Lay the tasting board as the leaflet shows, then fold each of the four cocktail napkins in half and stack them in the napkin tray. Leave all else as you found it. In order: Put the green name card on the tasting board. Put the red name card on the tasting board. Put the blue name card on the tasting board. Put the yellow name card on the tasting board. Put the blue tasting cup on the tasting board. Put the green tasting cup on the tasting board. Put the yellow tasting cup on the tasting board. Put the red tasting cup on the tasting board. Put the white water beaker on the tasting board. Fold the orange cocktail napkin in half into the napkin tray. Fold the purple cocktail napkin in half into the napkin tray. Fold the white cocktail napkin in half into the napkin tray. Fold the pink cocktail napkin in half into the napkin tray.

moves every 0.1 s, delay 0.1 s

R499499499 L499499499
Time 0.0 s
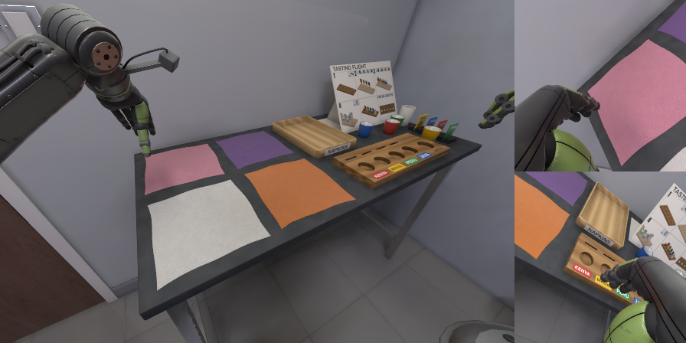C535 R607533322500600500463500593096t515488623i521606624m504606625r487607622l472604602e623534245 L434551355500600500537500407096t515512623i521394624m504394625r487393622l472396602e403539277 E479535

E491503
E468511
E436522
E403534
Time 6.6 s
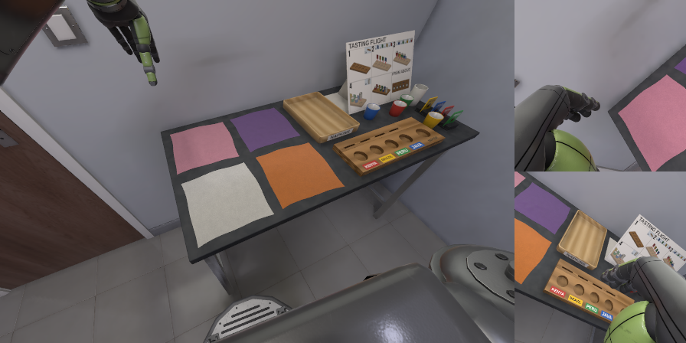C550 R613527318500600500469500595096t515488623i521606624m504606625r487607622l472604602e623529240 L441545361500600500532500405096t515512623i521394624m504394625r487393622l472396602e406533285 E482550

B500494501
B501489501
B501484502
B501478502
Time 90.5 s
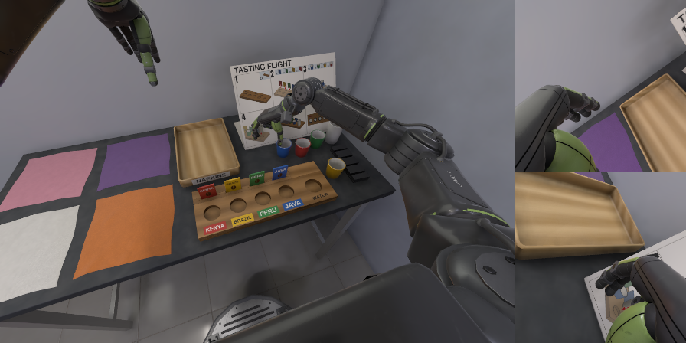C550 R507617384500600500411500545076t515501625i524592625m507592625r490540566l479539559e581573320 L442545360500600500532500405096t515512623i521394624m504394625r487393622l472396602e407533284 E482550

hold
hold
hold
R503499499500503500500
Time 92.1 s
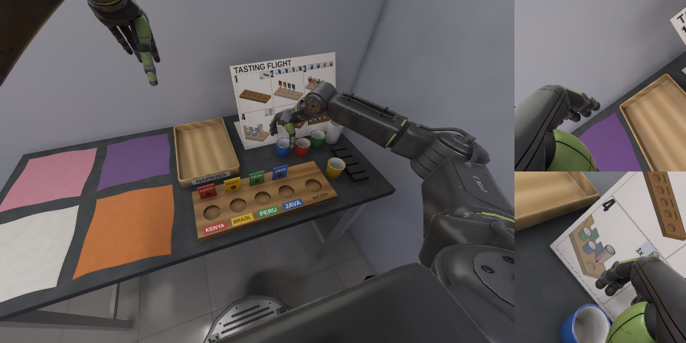C550 R521617385500600500442500581076t515501625i524592625m507592625r490540566l479539559e592570314 L442545360500600500532500405096t515512623i521394624m504394625r487393622l472396602e406533284 E482550

R504499499500505500500
R501499499
R500498499
hold
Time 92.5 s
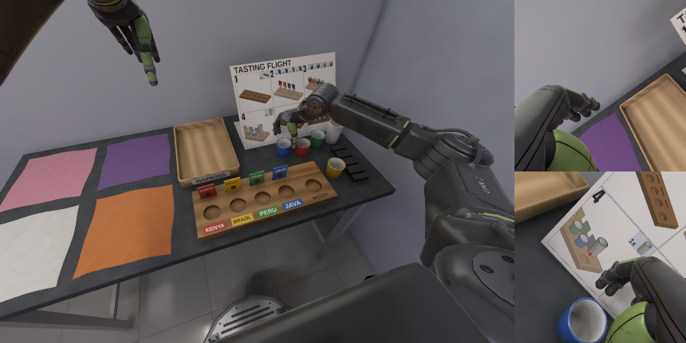C550 R523617386500600499445501584076t515501625i524592625m507592625r490540566l479539559e593571314 L442545360500600500532500405096t515512623i521394624m504394625r487393622l472396602e406533284 E482550

hold
R499501499
R500504500
R500507501
R500508501
R500509500
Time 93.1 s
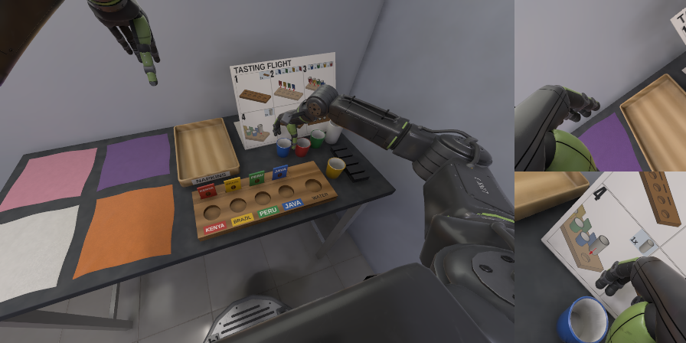C550 R523620386500600499445500584076t515501625i524592625m507592625r490540566l479539559e592572314 L442545360500600500532500405096t515512623i521394624m504394625r487393622l472396602e406533284 E482550

R500510499
R499509499
R499506499
R500505498
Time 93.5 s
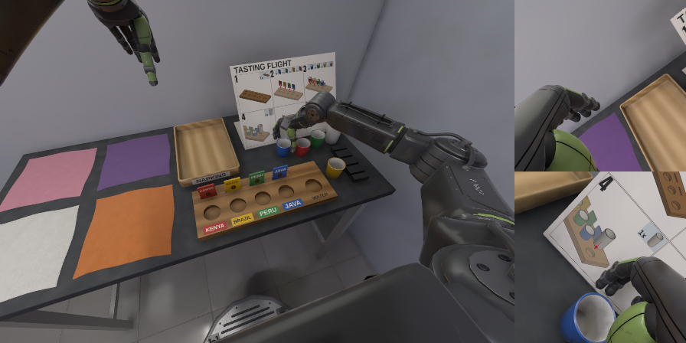C550 R523624387500600499445500584076t515501625i524592625m507592625r490540566l479539559e592573314 L442545360500600500532500405096t515512623i521394624m504394625r487393622l472396602e406533284 E482550

R500503498
hold
R499499499
hold
hold
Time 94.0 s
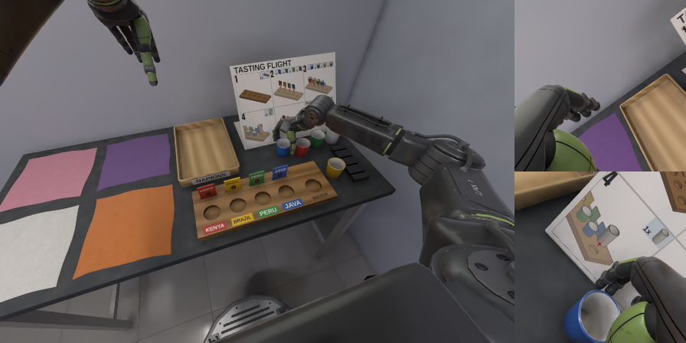C550 R523626387500600499445501584076t515501625i524592625m507592625r490540566l479539559e592574314 L442545360500600500532500405096t515512623i521394624m504394625r487393622l472396602e406533284 E482550

Rt500505500i500494500m500494500
Rt500511500i500488500m500488500
Rt500511500i500488500m500488500
Rt500511500i500488500m500488500
Rt500510500i500495500m500495500
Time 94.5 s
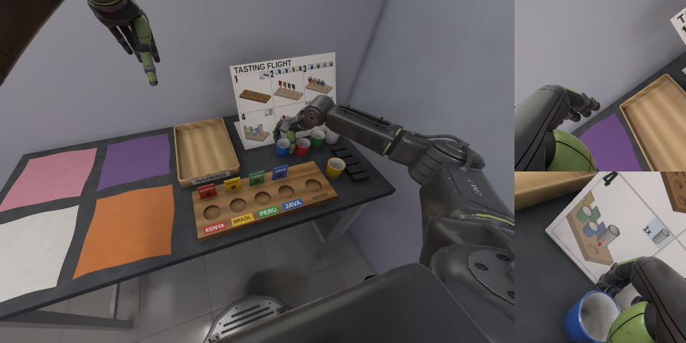C550 R523626387500600499445500584054t515511625i524580625m506581626r490540566l479539559e592574314 L442545360500600500532500405096t515512623i521394624m504394625r487393622l472396602e406533284 E482550

Rt500504500i500499500m500499500
Rt500502500i500499500m500498499
Rt501506499i499496499m500495498r500501498l500500498
Rt501509498i499494499m500493498r500500497
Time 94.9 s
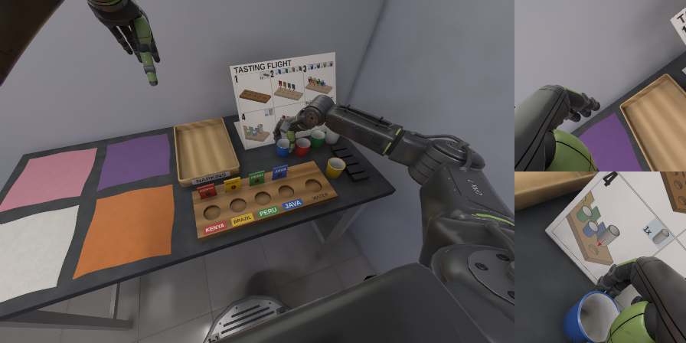C550 R523626387500600499445501584051t515513625i524579625m507579625r490540566l479539559e592574314 L442545360500600500532500405096t515512623i521394624m504394625r487393622l472396602e406533284 E482550

Rt501510499m500495499r500500497l501500497
Rt500512499i500494500m500493499r500500497
Rr500500497l501500498
Rr500500497l500500498
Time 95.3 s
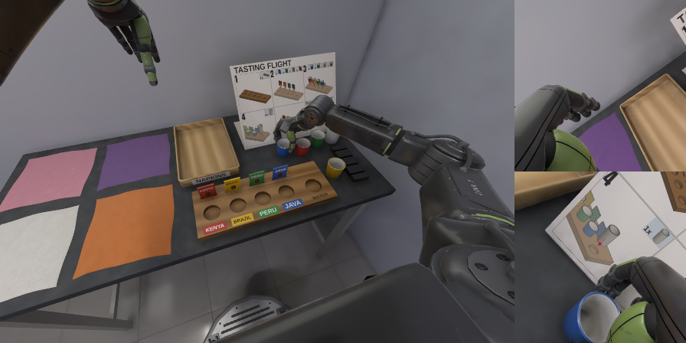C550 R523626386500600499445501584049t515514624i524577625m507577625r490540562l479540556e592574314 L442545360500600500532500405096t515512623i521394624m504394625r487393622l472396602e406533284 E482550

Ri499494499r500500497l500500498
hold
R500497499t501512499r500501497l500501498
R500490499
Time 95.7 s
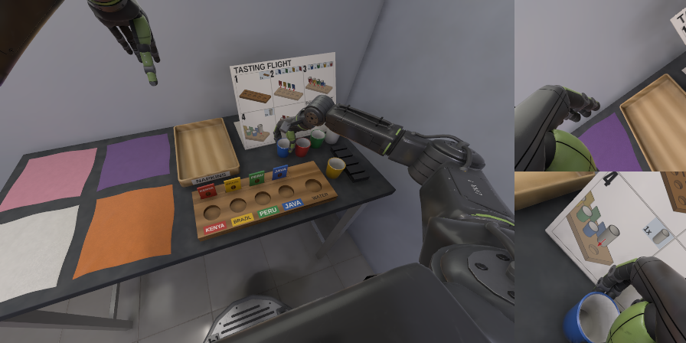C550 R523626386500600499445501584049t515513624i524577625m507577625r491540559l479540554e592574314 L442545360500600500532500405096t515512623i521394624m504394625r487393622l472396602e406533284 E482550

R499482499
R499474497r499501499l500501499
R499469495e502486503
R499466493500497500500
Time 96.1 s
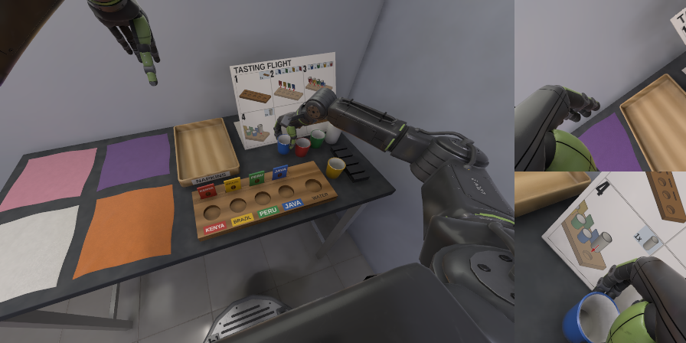C550 R523618386500600500445500584049t515513624i524577625m507577625r490541557l479541552e593570314 L442545360500600500532500405096t515512623i521394624m504394625r487393622l472396602e406533284 E482550

R499467489500495500500r500501499l500501499
R499470485500494500500
R499474482500493500500
R499481478500490500500
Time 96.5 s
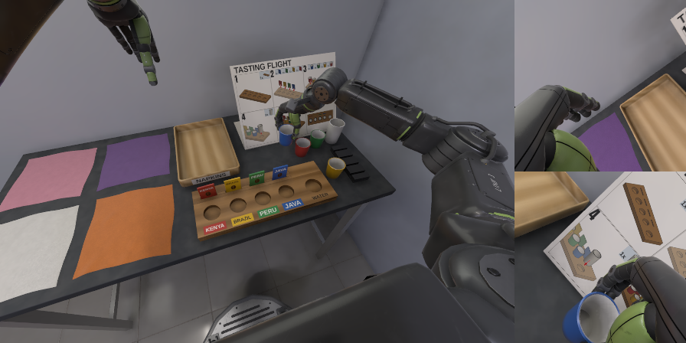C550 R523604381500600500439500579049t515513624i524577625m507577625r490542556l478542551e596565313 L442545360500600500532500405096t515512623i521394624m504394625r487393622l472396602e406533284 E482550

R499488475500488500500
R499494472500488500500
R498497469500487500500
R498499469499487500500
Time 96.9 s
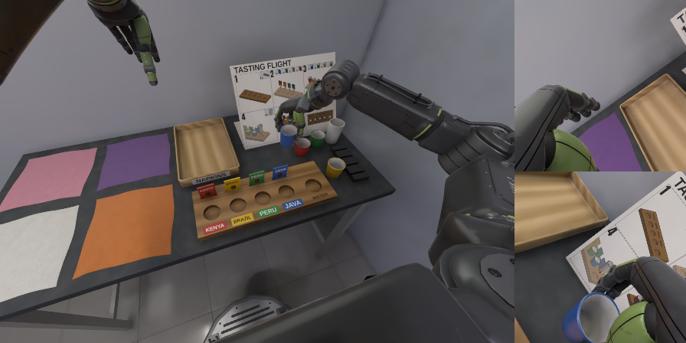C550 R523600370500600500426500567049t515513624i524577625m507577625r490542556l478542551e602564309 L442545360500600500532500405096t515512623i521394624m504394625r487393622l472396602e406533284 E482550

R499498469499487500500
R498498469500486500500
R498498469500487500500
R498498468499487500500
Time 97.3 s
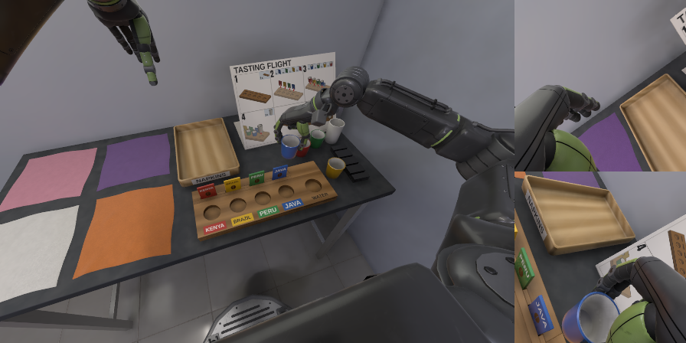C550 R522600357500600500414500551049t515513624i524577625m507577625r490542556l478542551e607563304 L442545361500600500532500405096t515512623i521394624m504394625r487393622l472396602e406533284 E482550

R498499468499487500500
R498502469500489500500
R498505470500491500500
R498511475500493500500
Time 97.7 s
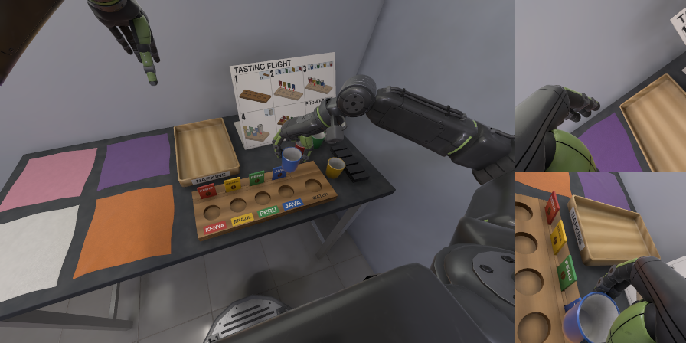C550 R522601344500600500406500535049t515513624i524577625m507577625r490542556l478542551e610562300 L442545361500600500532500405096t515512623i521394624m504394625r487393622l472396602e406533284 E482550

R498517481500495500500
R499520490
R500520497
R500516499e501501499
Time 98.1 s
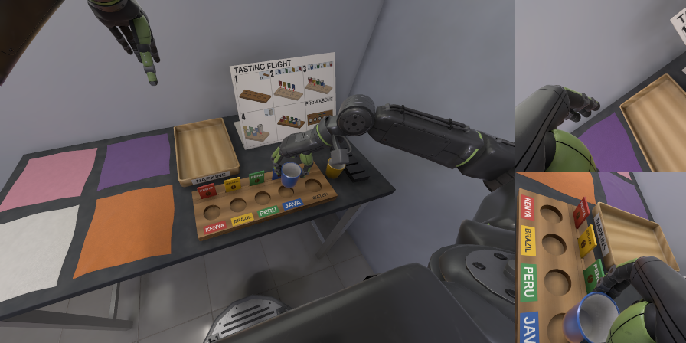C550 R521609337500600500404500529049t515513624i524577625m507577625r490542556l478542551e612564297 L442545361500600500532500405096t515512623i521394624m504394625r487393622l472396602e406533284 E482550

R499512499
R499505499
hold
hold
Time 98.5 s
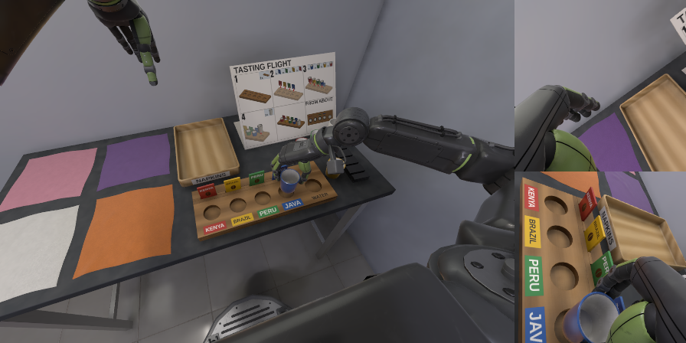C550 R521614337500600500404500529049t515513624i524577625m507577625r490542556l478542551e612564297 L442545361500600500532500405096t515512623i521394624m504394625r487393622l472396602e406533284 E482550

R499500499
R499502499
R498504499
R497506500
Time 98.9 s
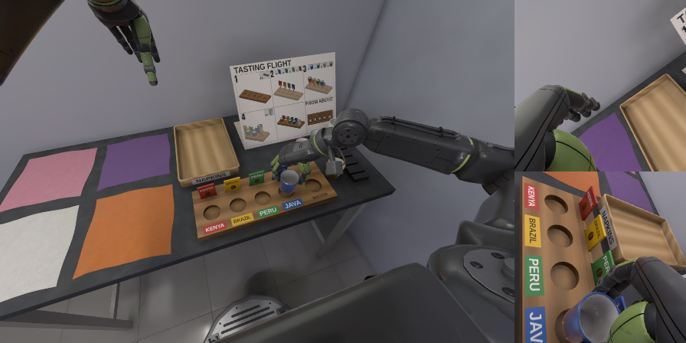C550 R521615337500600500404500529049t515513624i524577625m507577625r490542556l478542551e612565298 L442545361500600500532500405096t515512623i521394624m504394625r487393622l472396602e406533284 E482550

R498506500
R498506499
R499506499
R499506498
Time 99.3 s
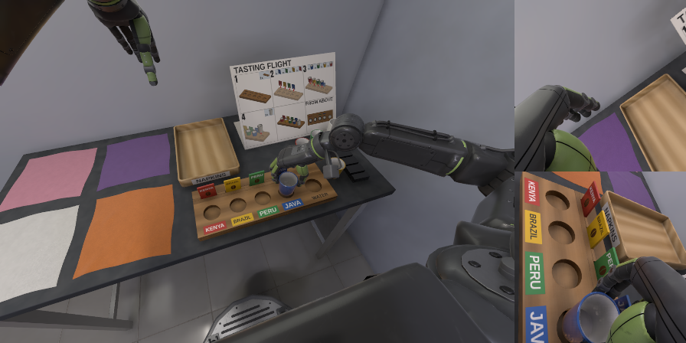C550 R520618338500600500404500529049t515513624i524577625m507577625r490542556l478542551e611566298 L442545361500600500532500405096t515512623i521394624m504394625r487393622l472396602e406533284 E482550

R500506498
R499506499
R499505499
R499504499
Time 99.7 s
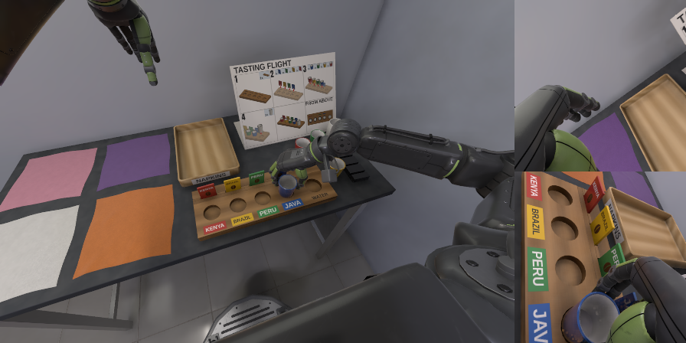C550 R520622338500600500404500529049t515513624i524577625m507577625r490542556l478542551e611567298 L442545361500600500532500405096t515512623i521394624m504394625r487393622l472396602e406533284 E482550

R500503499
hold
R500500499
hold
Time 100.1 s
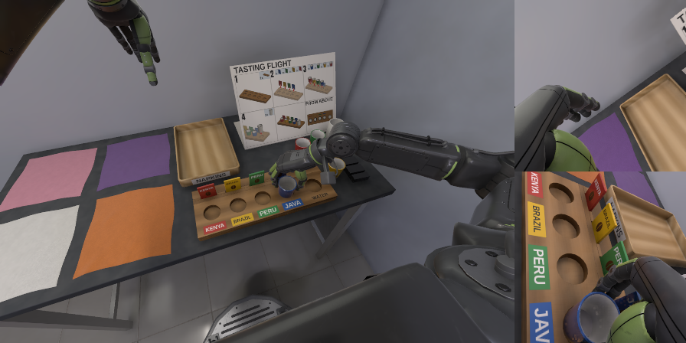C550 R520623338500600500404500529049t515513624i524577625m507577625r490542556l478542551e611567298 L442545361500600500532500405096t515512623i521394624m504394625r487393622l472396602e406533284 E482550

hold
Rt501509499i500496499m499496499r500501500
Rt500503500i500499500m500499500
R500499498t500499500i500501500m500501500r500499500
Rt500497500i500503500m501503500r500499500
Rt500495500i500505500m500505500
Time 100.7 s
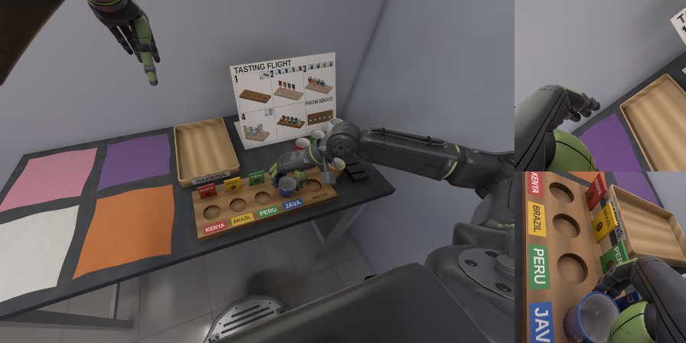C550 R520623338500600500404500529052t515512624i524579625m506579625r490542556l478542551e611567298 L442545361500600500532500405096t515512623i521394624m504394625r487393622l472396602e407533284 E482550

Rt500493500i500509500m500509500r500499504l501498502
R499498499t500496500i500507500m500507500l500499503
Ri500503500m500504500r500499507l501498506
Rl500499503
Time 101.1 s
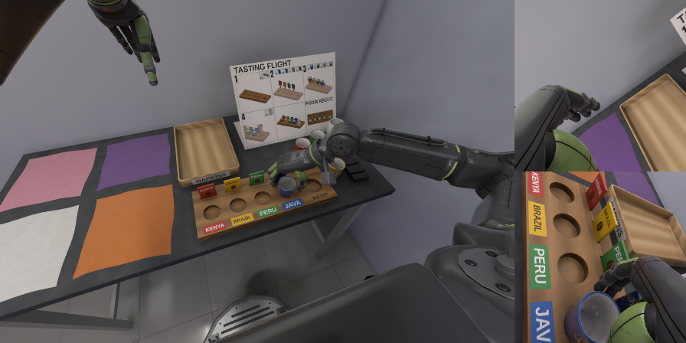C550 R520623338500600500404500529066t515506624i524587625m507587625r490541560l478541554e611567298 L442545361500600500532500405096t515512623i521394624m504394625r487393622l472396602e406533284 E482550

Rr500499503l501498503
Rt500501500r500500502l500499503
Rr500500502
hold
Rr500500501l500500501
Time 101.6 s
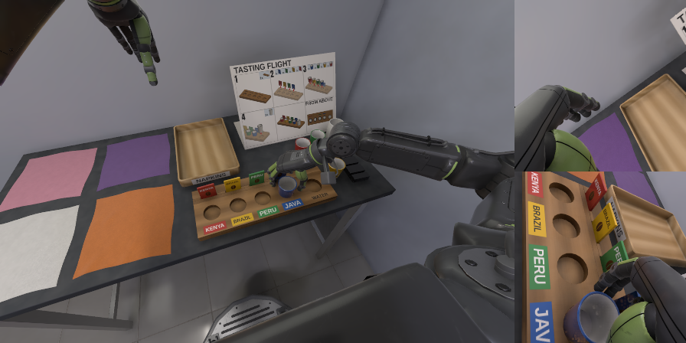C550 R520623338500600500404500529065t515507624i524586625m507587625r490540566l478539559e611567298 L442545361500600500532500405096t515512623i521394624m504394625r487393622l472396602e406533284 E482550

hold
Rr500500501
hold
R499498499
R499491499
R499482499
R500474500
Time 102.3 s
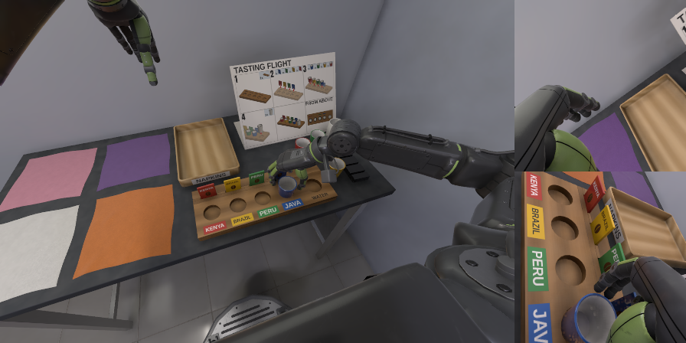C550 R520619338500600500404500529065t515507624i524586625m507587625r490540566l478539559e611566298 L442545361500600500532500405096t515512623i521394624m504394625r487393622l472396602e406533284 E482550

R502470502t500495500i500505500m500505500
R505475509500501500500
R509484516500502500500
R513491523500502500500
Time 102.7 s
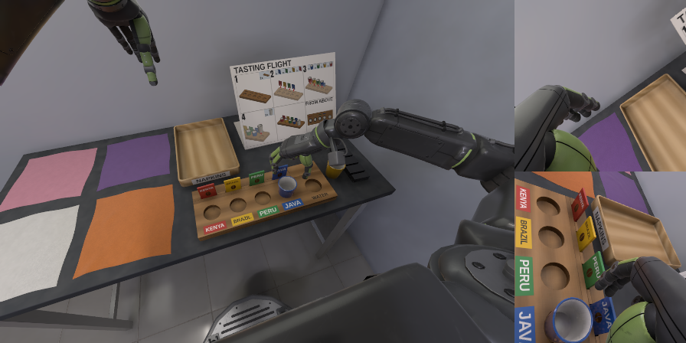C550 R523609342500600500405500530074t515503624i524591625m507591625r490540566l478539559e611563298 L442545361500600500532500405096t515512623i521394624m504394625r487393622l472396602e407533285 E482550

R516496528500503499500
R517498529500503500500
R517497528500503500500
R517497528500503500500
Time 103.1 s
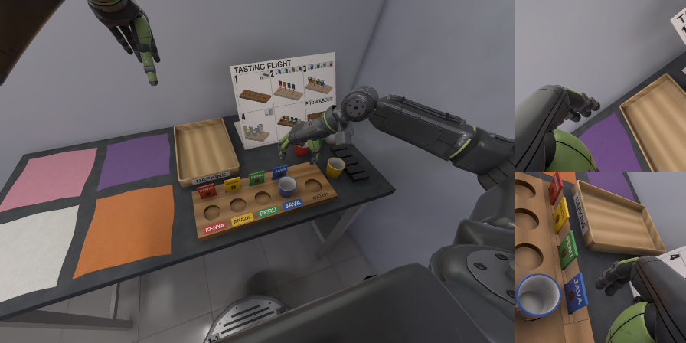C550 R530608355500600499406500535074t515502624i524591625m507592625r490540566l478539559e610564299 L442545361500600500532500405096t515512623i521394624m504394625r487393622l472396602e406533284 E482550

R516497528500502500500
R516497528500502499500
R516497529501503499500e492500509
R516497529501503500500e491499510
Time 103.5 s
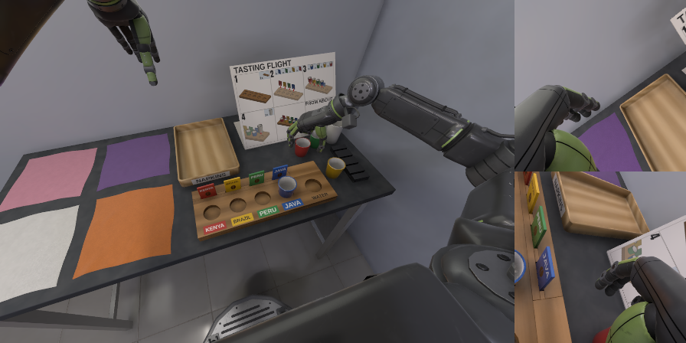C550 R538608369500600499408501538074t515502624i524591625m507592625r490540566l478539559e607564303 L442545361500600500532500405096t515512623i521394624m504394625r487393622l472396602e406533284 E482550

R516497528500503500500
R517497528500503500500
R517497529501503500500
R516498528501503500500
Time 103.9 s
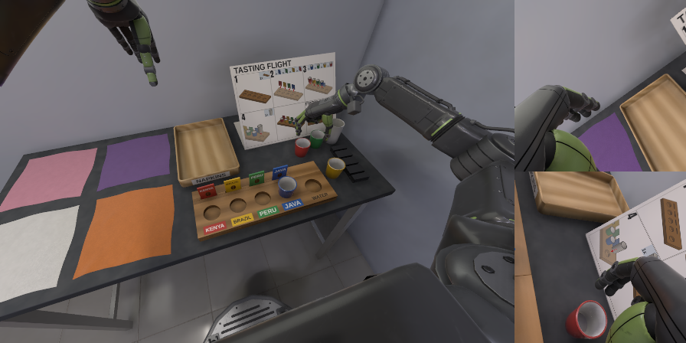C550 R546607382500600499409500542074t515502624i524591625m507592625r490540566l478539559e602565308 L442545360500600500532500405096t515512623i521394624m504394625r487393622l472396602e406533284 E482550

R515500526500503499500
R515505525
R514511522501501500500
R512514517501501500500
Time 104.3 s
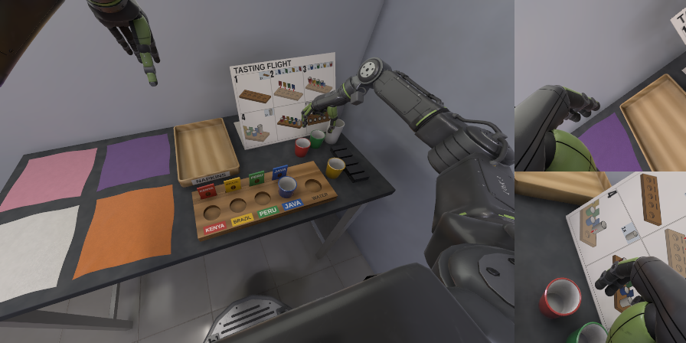C550 R553610394500600499411500545074t515502624i524591625m507592625r490540566l478539559e595566314 L442545360500600500532500405096t515512623i521394624m504394625r487393622l472396602e406533284 E482550

R510515512
R507512507
R505509505
R502504502
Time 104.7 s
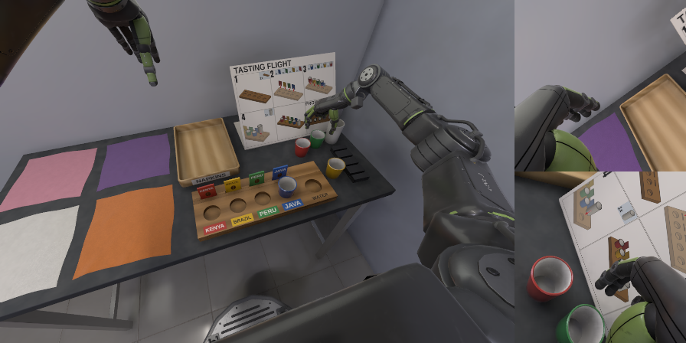C550 R556616399500600499411500545074t515502624i524591625m507592625r490540566l478539559e590568317 L442545360500600500532500405096t515512623i521394624m504394625r487393622l472396602e406533284 E482550

hold
hold
R500501498
R501504499
R501507500
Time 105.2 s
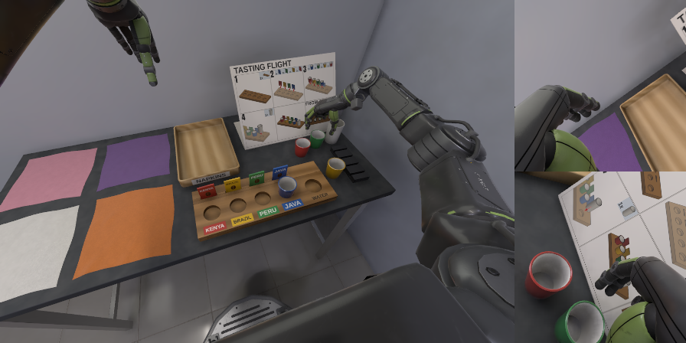C550 R557617399500600500411500545074t515502624i524591625m507592625r490540566l478539559e589568317 L442545360500600500532500405096t515512623i521394624m504394625r487393622l472396602e406533284 E482550

R500509500
R499510499
R499510498
R500509498
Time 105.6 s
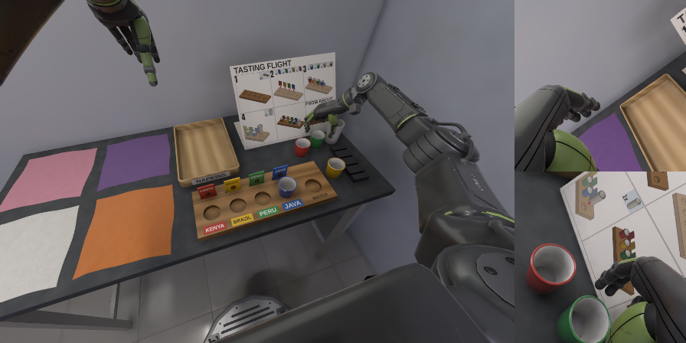C550 R557622400500600499411500545074t515502624i524591625m507592625r490540566l478539559e588570317 L442545360500600500532500405096t515512623i521394624m504394625r487393622l472396602e406533284 E482550

R500507498
R499505498
R499503498
hold
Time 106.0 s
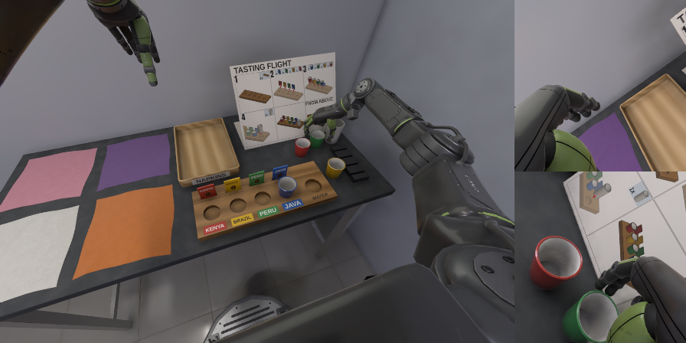C550 R557626400500600499411500545074t515502624i524591625m507592625r490540566l478539559e587572317 L442545360500600500532500405096t515512623i521394624m504394625r487393622l472396602e406533284 E482550

hold
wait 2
Rt500506500i500494500m500494500
Rt500512500i500487500m500488500
Rt500512500i500488500m500488500
